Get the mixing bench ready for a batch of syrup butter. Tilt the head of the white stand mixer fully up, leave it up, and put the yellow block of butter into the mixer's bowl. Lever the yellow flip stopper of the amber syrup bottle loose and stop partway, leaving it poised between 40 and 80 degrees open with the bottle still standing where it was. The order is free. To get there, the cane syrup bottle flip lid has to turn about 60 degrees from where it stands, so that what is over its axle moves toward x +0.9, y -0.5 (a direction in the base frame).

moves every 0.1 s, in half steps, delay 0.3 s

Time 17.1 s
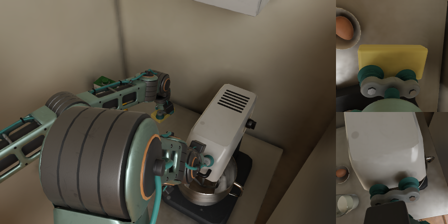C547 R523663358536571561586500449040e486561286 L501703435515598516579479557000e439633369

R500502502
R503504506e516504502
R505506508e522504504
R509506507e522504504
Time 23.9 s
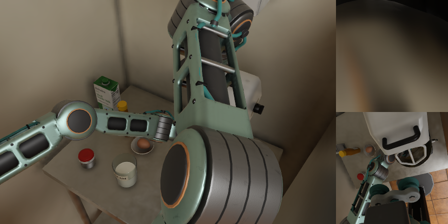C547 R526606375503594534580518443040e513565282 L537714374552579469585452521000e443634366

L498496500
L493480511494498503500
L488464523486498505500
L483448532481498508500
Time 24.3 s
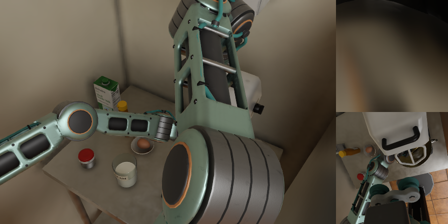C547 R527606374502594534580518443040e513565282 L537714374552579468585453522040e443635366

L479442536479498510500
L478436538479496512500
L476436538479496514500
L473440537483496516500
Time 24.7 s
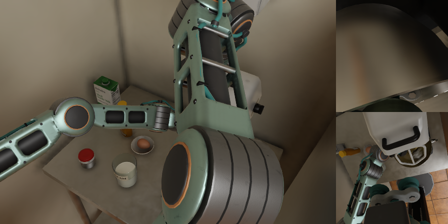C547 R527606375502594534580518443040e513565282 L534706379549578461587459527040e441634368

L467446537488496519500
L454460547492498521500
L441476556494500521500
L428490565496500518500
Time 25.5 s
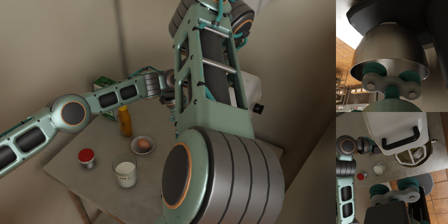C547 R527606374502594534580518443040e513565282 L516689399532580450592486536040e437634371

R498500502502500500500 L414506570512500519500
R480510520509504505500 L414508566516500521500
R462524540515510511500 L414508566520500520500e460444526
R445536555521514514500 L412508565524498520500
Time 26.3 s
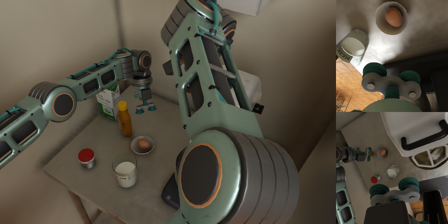C547 R518612384499590544574531440040e518567284 L480692429509594467593504537040e427632379

R439556552530512519500 L412514547529486507500
R448552541526512518500 L425510537525488506500
R461544530521510514500 L442508528520490504500
R477524516e513526513 L469504515
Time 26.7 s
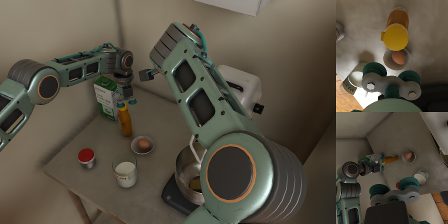C547 R505623396494578562562552441040e525575289 L461695440502599488590504544040e420616380

R492510505e509516505 L490500505504498502500
Re504506500
L502500498
hold
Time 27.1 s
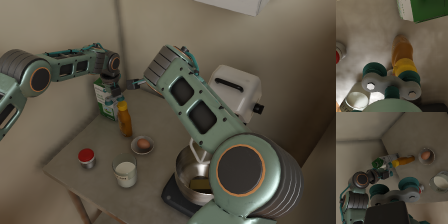C547 R497630402491570571554563445040e529583294 L451696446500600500587500550040e417609379

hold
L502508500500500500460
L506516499
L504518498
L502516500
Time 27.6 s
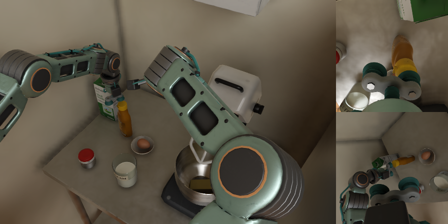C547 R498630402491570571554563445040e529583294 L451696445500600500587500550040e417609379

L500514500
L500510500
L500506500
L500504500
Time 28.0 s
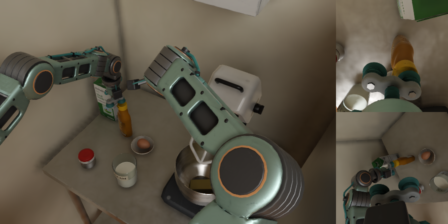C547 R498630402491570571554563445040e529583294 L452699445500600500587500550000e418612380

hold
L500498498
L500480498500498500500
R498502498502500502500 L500466496498494502500
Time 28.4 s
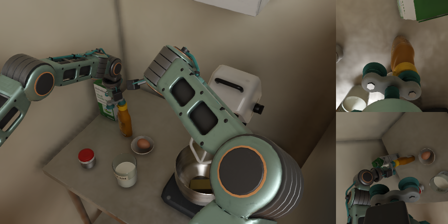C547 R498630402491570571555563445040e529583294 L452701445500600500587500550000e418613380

R486518505509504505500 L503460490498482504500
R475538512517506510500 L507460485497470506500
R464558520524510516500 L510460483495464507500
R458568524528510519500 L510460483495464507500
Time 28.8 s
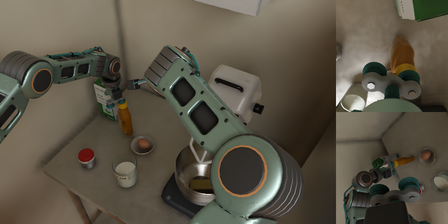C547 R498631402491569571554563445040e529583294 L452699445502600501586498551000e417610379

R450574527530512519500 L512456479496462504500
R450574525530512519500 L512454477496462504500
R448574523530512519500 L512446475494462505500
R448576523530512519500 L513442473494462503500e491470485
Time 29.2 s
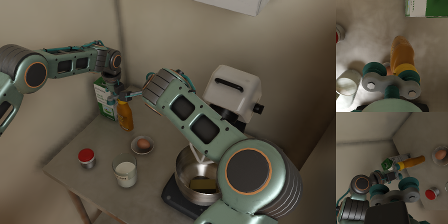C547 R491641406489557582544576453040e533591298 L454690442501600501571499570000e417603377

R452576525530512519500 L515442472494462503500
R450576525530512519500 L517442472494462503500
R452574525530512519500 L516446474494462503500
R452574525530512519500 L514448475494462503500
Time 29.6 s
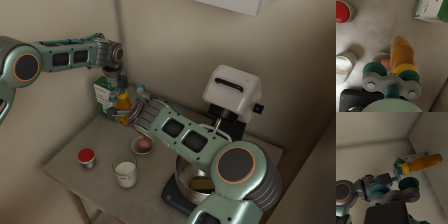C547 R480657411491537592529590467040e532606308 L456680437500600502549498587000e416595373

R454570524530510519500 L512454477494464503500
R456566520530510517500 L510460479494468501500
R461556518526510516500 L508468483494474501500
R469542513519508512500 L505476489494480501500
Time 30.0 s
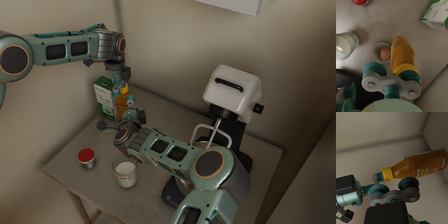C547 R470673417495516599513598485040e524624319 L460669432500600502523498597000e415589369

R483522508511504507500 L503486494
hold
L502498496492500499500
hold
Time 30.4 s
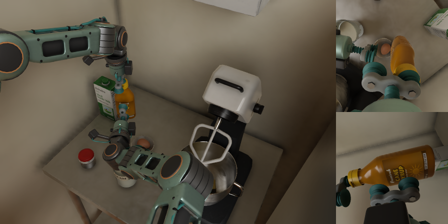C547 R462685421501498600501600502040e509638326 L462662429499600502503498600000e416585366

L498500500492500499500
hold
hold
hold
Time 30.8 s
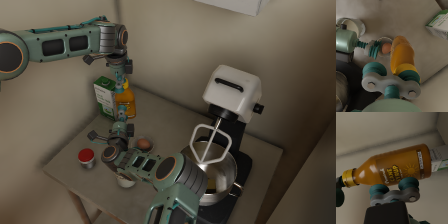C547 R462686421502497600500600503040e508639326 L462661428499600501502499600000e415585366

hold
L500498496
R500498498 L500498496
L500498496
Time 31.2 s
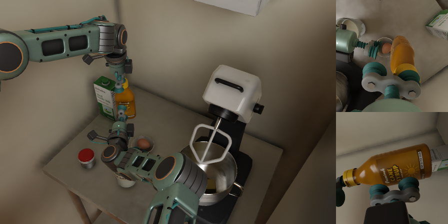C547 R461686421502497600500600503040e508639326 L462662429500600500502500600000e415586366

R500500498
hold
hold
R502504518502500500460
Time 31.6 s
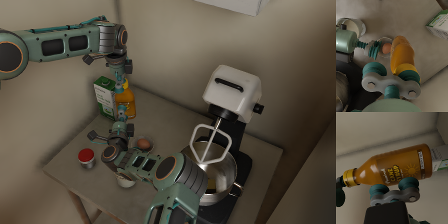C547 R461686421502497600500600503040e508639326 L462662428500600500502500600000e415586366

R501506534
R499506536
R499502528
R500500520
R501498514
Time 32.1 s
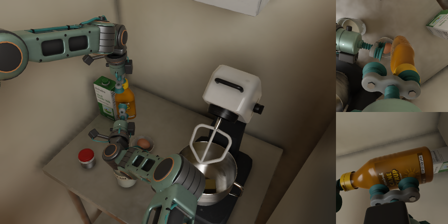C547 R462686424502496600500600504040e506642326 L462661428500600500502500600000e415585366

R501500512
R500500516
R500502516
R499500512
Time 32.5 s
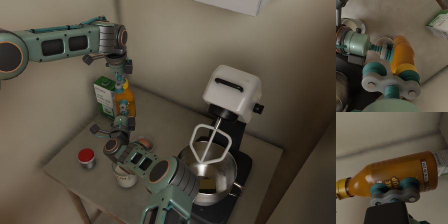C547 R462687429502495600500600505000e504644327 L462662429500600501502499600000e415586366

R499500508
R501500506 L499498494
L500494496
L500488496
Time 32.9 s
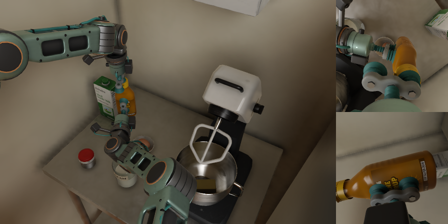C547 R462687431501494600500600506000e503646327 L462661429500600501502499600000e415585366

L500484498
L498482500492500499500
L498480500
L498478500
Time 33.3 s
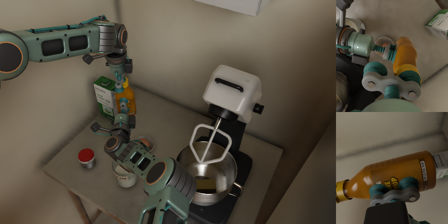C547 R462686431502494600500600506000e502646327 L462661429500600501502499600000e415585366

L498476502
L500482502
L500484502
L500486502
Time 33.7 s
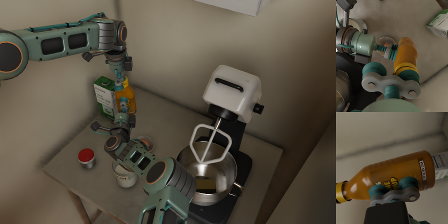C547 R462686432502494600500600506000e502646327 L462658429500600499503501600000e415585366

hold
R500508498494500501500
R500508498
hold
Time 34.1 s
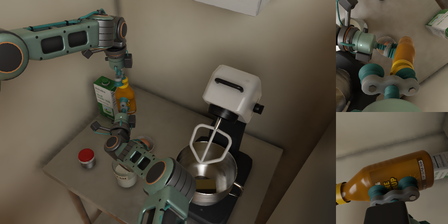C547 R462686432502494600500600506000e502646327 L462657429500600499503501600000e415585366

L498492498
L498500498
L498508496
L497512494
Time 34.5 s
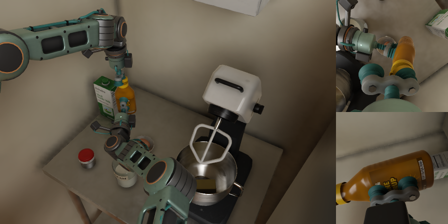C547 R462686432502495600500600505000e503645327 L462656429500600498503502600000e416585366

R500502500498500500530 L499514492
hold
hold
hold
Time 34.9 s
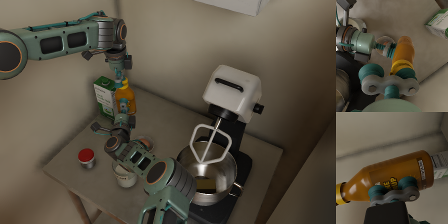C547 R462687432501495600500600505000e503646327 L462658429500600500502500600000e415585366

L498504498
hold
R501498494
R503496470498500498500
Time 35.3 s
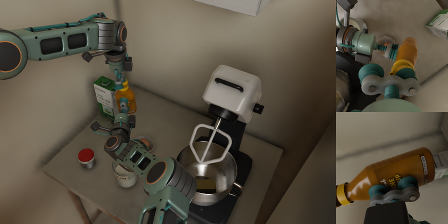C547 R462687432501496600500600504040e503646327 L462659429500600500502500600000e415585366

R509492447496500496500 L500500498
R530474437489496493500 L498506500496508500500
R550456439481492488500 L494512503496516500500
R554438439474490484500 L490518505496524500500
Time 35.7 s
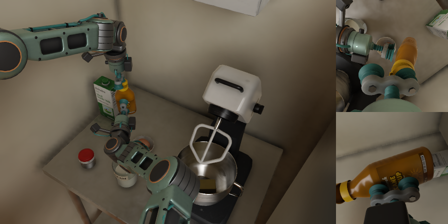C547 R462686428501497600501600503040e504644327 L462659429500600499502501600000e415585366

R544428438472488483500 L489522507494528503500
R532422435474488482500 L485526509494530503500
R524426437474488482500 L483528510494530503500
R517436446476490484500 L481532510494530503500
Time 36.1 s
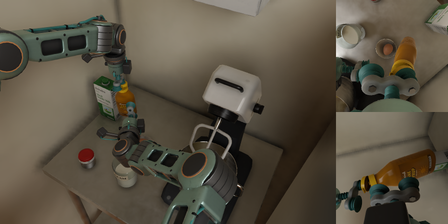C547 R472677415497511599510599489040e521629321 L461663430500600499515501599000e415586367

R514452458483494490500 L479534512496530502500
R508472475489496495500 L477540516496530502500
L476548518494530503500
R500498500 L474554519494530503500
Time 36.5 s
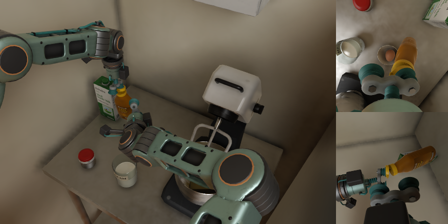C547 R476663403492528596523594474040e534612309 L457669432498600498536502593000e415589369

L470556519494532503500
L471548517496530502500
L477540512496530502500
L479534508496530504500
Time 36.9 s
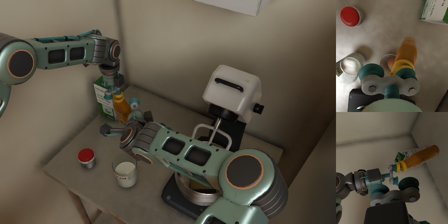C547 R477661401491531595524593472040e536608306 L452680436498600497556503583000e415593372

L481532508496530504500
L483530508496530502500
L485528507496530502500
L486520505496526504500
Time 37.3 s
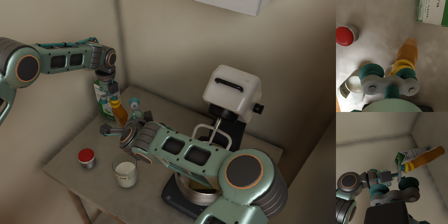C547 R477661401491531595524593472040e536608306 L447688439497600497573504568000e415599375

L488516503497520506500
L494514501
L498516498498504504500
L500516498
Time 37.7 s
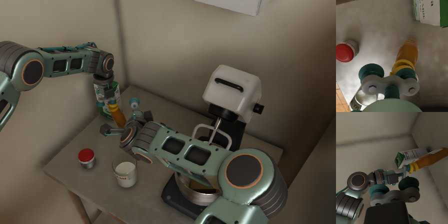C547 R477661402491531595524593472040e536608306 L444694440496600497585505552000e415602377

L500512498498500504500
L500506500
hold
hold
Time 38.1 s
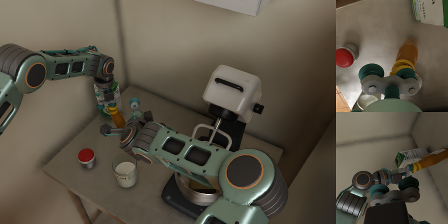C547 R477661401491531595524593472040e536608306 L444698440496600497587505549000e416605378

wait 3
R498500500 L498496500
hold
hold
L498498498
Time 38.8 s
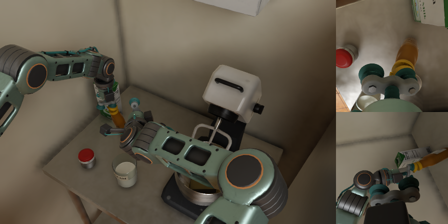C547 R477661401491531595524593472040e536608306 L444698441496600497587505549000e416605378

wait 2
L496500498
L494502497
L491506495
L491508495
L496506496497500506500
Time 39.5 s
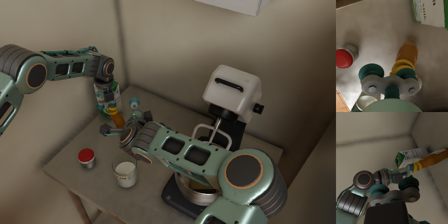C547 R477661401491531595524593472040e536608306 L444698441496600497587505549000e416605378

L502504500495500509500
L509502505495500511500
L513502509493500511500
L517504510493500511500
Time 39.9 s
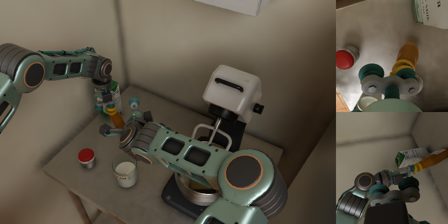C547 R477661401491531595524593472040e536608306 L442699440496600498587504550000e415604378

L519504510493500511500
L519502508495500513500
L519502508495500513500
L515504507
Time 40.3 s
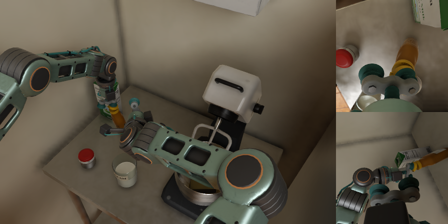C547 R477661401491531595524593472040e536608306 L445698442493600495587508549000e417608379

L509504505495500509500
L502502502
L498502498498500502530
L498502498500500500500
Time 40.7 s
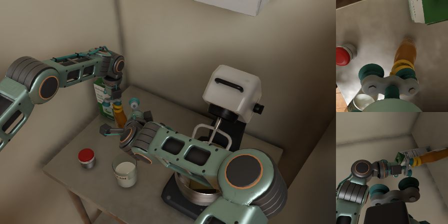C547 R477661401491531595524593472040e536608306 L449698444489599494586513549000e420615379

R500500500
hold
L500498500
L500490500502500498500
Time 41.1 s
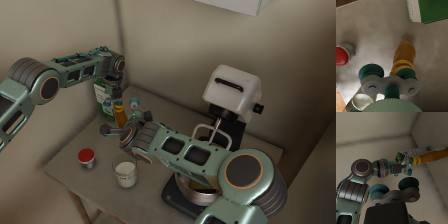C547 R477661401491531595524593472040e536608306 L450699444490599494586512549040e420615380

L500482500503500494500
L502470500509500485500
L504466500512500481500
L504474500509500485500
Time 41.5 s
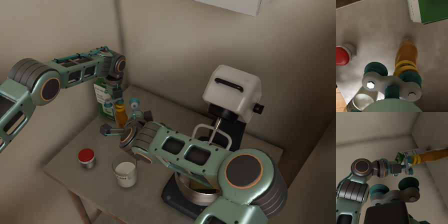C547 R477661402491531595524593472040e536608306 L450698444489599494586513549040e420615379

hold
hold
hold
L492506497508500499500
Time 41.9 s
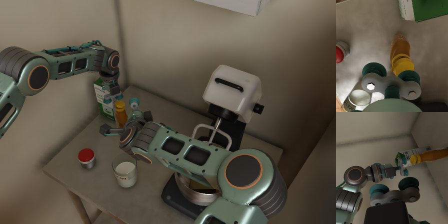C547 R477661401491531595524593472040e536608306 L450692444500600500587500550040e417606378

L481510490516502496500
L474512484524502494500
L470516483529502493500
L468518483531504493500
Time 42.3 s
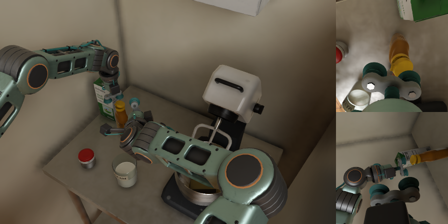C547 R477661402491531595524593472040e536608306 L450693445500600502587499550040e417605377

L468522485529504493500
L475530486526502496500
L479538490522502496500
L489540495
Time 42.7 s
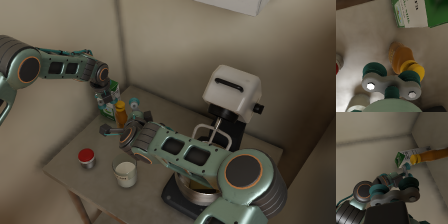C547 R477661401491531595524593472040e536608306 L444696441506597522587485546040e417595372

L498538498504500500500
L509524505
L515508509
L513496507
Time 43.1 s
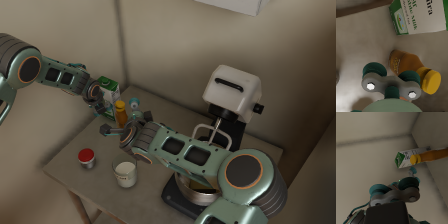C547 R477661401491531595524593472040e536608306 L439703439509593535588476542040e418595371

L506490503
L504482502
L504478502
L506480501
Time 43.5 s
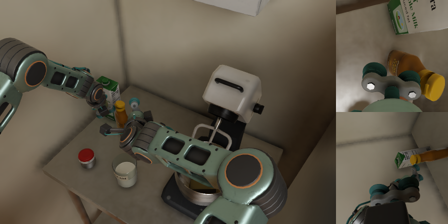C547 R477661402491531595524593472040e536608306 L442706440509593536587476542040e420598372

L508482503
L511482505
L511482507
L513484509
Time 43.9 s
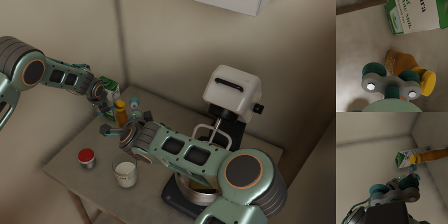C547 R477661401491531595524593472040e536608306 L443702441509593536587476542040e420596371

L513484507
L496488498
L479488488
L476472482496498504500e487470487
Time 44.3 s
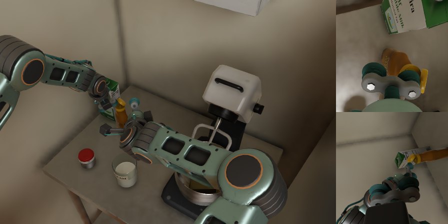C547 R477661401491531595524593472040e536608306 L445699442509593536588476542040e420595370

L484450481493496511500e494464478
L498430480491496515500
L510424477491496515500
L514432479491496515500
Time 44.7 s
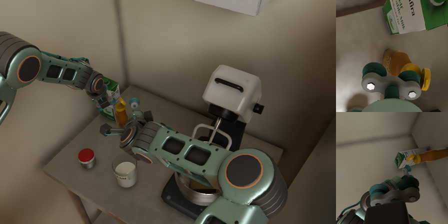C547 R477661402491531595524593472040e536608306 L442695441508593535588477542040e419591368

L510448483493496511500
L503472492497496506500
L500490500
hold
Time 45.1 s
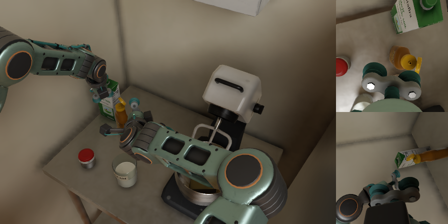C547 R477661401491531595524593472040e536608306 L443681436497595530588489546040e421583361

hold
hold
hold
hold
